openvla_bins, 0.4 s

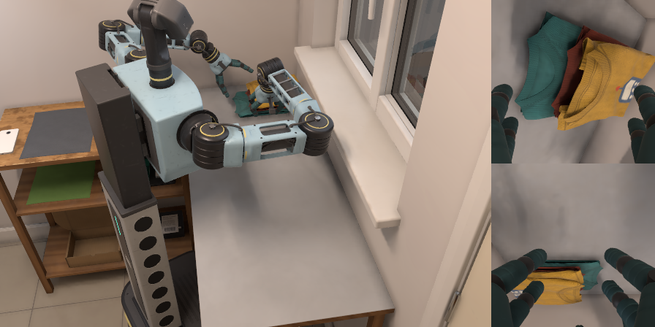R 71 -191 1709, -3 41 91, -99 12 -9, 54, tips 18 -33 131, 19 38 131, -19 38 131, -19 -39 132. L -35 -322 1933, 62 55 56, 70 -71 -8, 112, tips 19 66 131, 19 -66 131, -19 -66 131, -19 66 131. Base. Camera 1119, -3 -76 -65

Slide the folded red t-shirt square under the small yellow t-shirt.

133 128 149 131 127 128 99 128 131 128 128 124 128 128 124 128 128 132 128 135 117 127 94 94 114 255 128 128 128 128 128 128 128 128 128 128 128 128 128 128 128
